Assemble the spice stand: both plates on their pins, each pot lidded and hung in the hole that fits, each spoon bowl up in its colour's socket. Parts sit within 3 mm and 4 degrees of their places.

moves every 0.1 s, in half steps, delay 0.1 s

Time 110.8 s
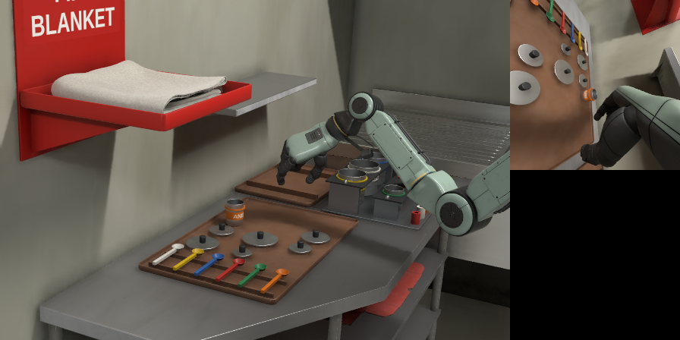C517 R527649715483586548406500467036t520518648i520594650m508553589r486549580e618638649

R397508468496498501500
R399510468496498501500
R399510468496500501500
R413514471497500501500
R438518478
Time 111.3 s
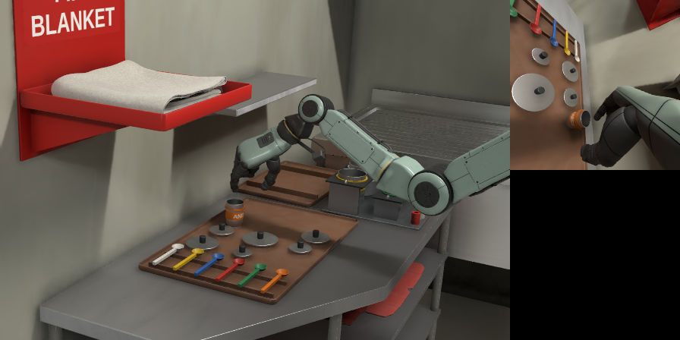C517 R499652706484588544406500467036t520518648i520594650m508553589r486549580e602626648

R464516489499500502500
R486508497
hold
hold
hold
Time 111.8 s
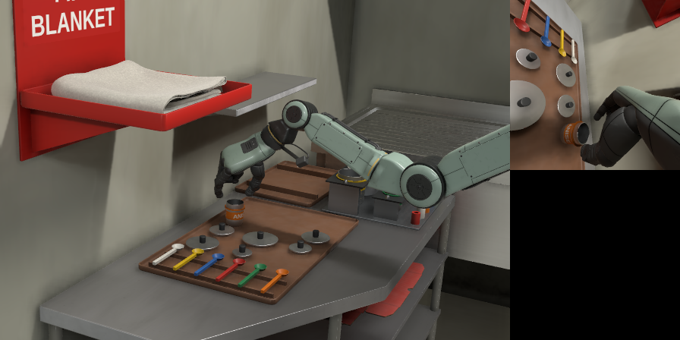C517 R494654704483588544406499467036t520518648i520594650m508553589r486549580e600624647

hold
hold
R501500503
hold
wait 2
R502514501
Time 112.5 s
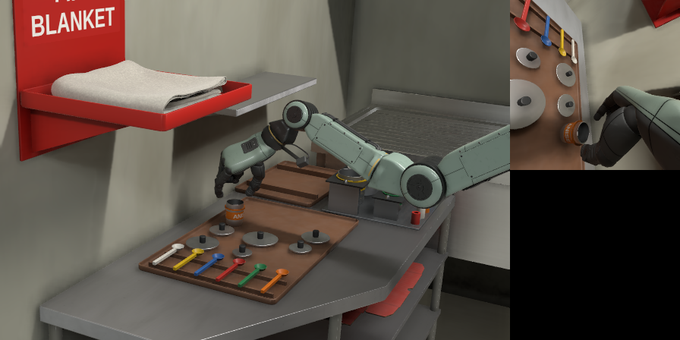C517 R494654704483588544406499467036t520518648i520594650m508553589r486549580e600624647

R502528501
R502530501500498500500
R502522501
R502512501
R500504500
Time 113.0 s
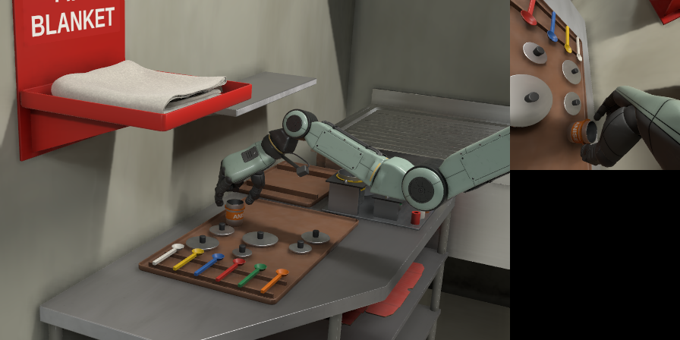C517 R495661705483588544406499466036t520518648i520594650m508553589r486549580e601626647

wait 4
R501498498
hold
hold
hold
Rt500504500i500497500
Rt500507500i500493500
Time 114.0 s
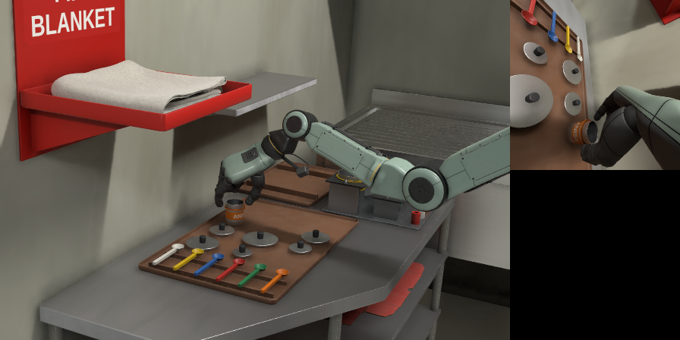C517 R494661705483588544406499466035t520519648i520594650m508553589r486549580e601626647

Rt499510500i500490500
Rt500511500i501489500
Rt500501500i500499500
Rt500501500i500497499m500500499r500500499
Rt501505499i501492498m500500496r500500496
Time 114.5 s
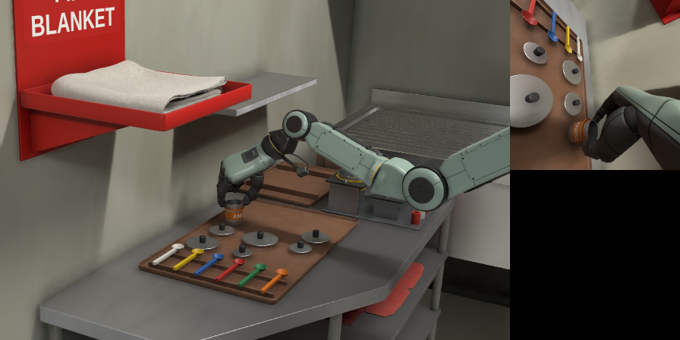C517 R495660705483588544406499466024t520526649i520586650m508553589r486549580e601626647

Rt501510498i501489498
R500492500i501491498m500500496r500500496
R501478498t501512498i501490498m500500496r500500497
R501466498m500500496r500500497
R500462500t500511498m500500496r500501497
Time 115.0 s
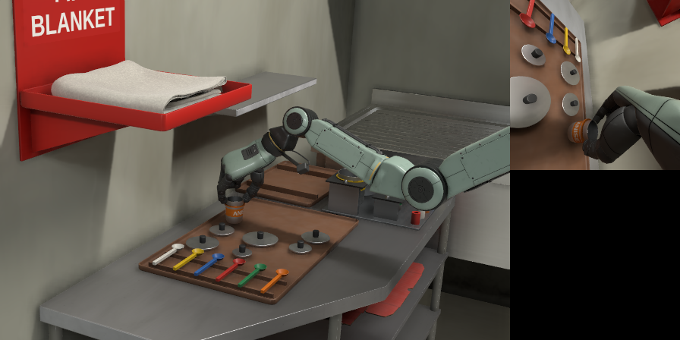C517 R495656704483588544406499466022t520527648i520584649m508553582r486549574e600625647

R500470500m500500496r500501497
R500486500
Rm500500497r500501497
hold
Rm500501498r500501497
R507488498
